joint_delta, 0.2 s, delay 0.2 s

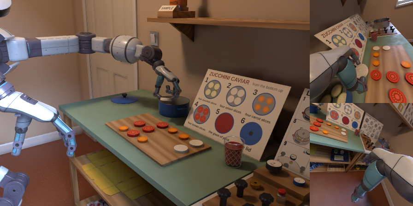R joints 50 135 -39 135 85 -17 40, 490 -490 186, 0 0 -100, 100 0 0, 119, tips 21 -14 152, 30 130 154, 6 130 155. L joints 125 40 -95 80 106 -44 6, 896 97 127, -13 -29 -95, -84 54 -5, 30, tips 23 -23 137, 24 -93 139, 9 -55 84. Torso joints 332. Base. Camera 731 -1199 543, 8 95 -32, 100 -9 0

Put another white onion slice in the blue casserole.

R498499501499497499503500 L418484622288698326143497t500498500i500502500m500500500 T501 B500500500
